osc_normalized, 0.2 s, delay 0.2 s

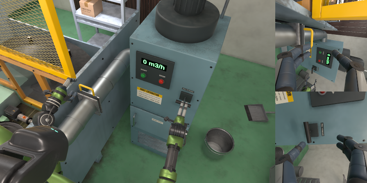R 781 -132 1135, 99 9 -11, 11 0 99, 83, tips 0 -51 146, 12 49 147, -12 49 147. L 520 403 1336, 89 11 -45, 45 0 89, 56, tips 0 37 146, 12 -36 146, -12 -36 146. Camera 32 -167 2118, 59 26 -76, 42 -91 2

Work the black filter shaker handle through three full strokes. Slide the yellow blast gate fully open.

[0.003, -0.006, -0.143, 0.000, 0.000, 0.000, -0.32, 0.000, 0.000, 0.000, 0.000, 0.000, 0.000, 0.000, 0.000, 0.000, -0.001, 0.005, -0.145, 0.000, 0.000, 0.000, 0.11, 0.000, 0.000, 0.000, 0.000, 0.000, 0.000, 0.000, 0.000, 0.000]
